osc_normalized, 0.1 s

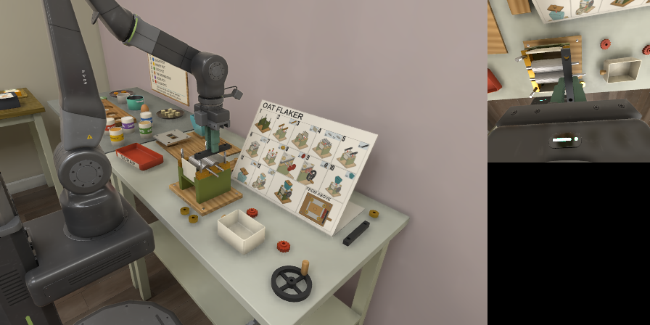R 388 -105 1050, 0 0 -100, 0 -100 0, 15. Base. Camera -84 -776 1431, 59 66 -47, 76 -66 2

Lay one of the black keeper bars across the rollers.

[-0.001, 0.001, -0.012, 0.004, 0.006, 0.000, 1.00, 0.000, 0.000, 0.000]
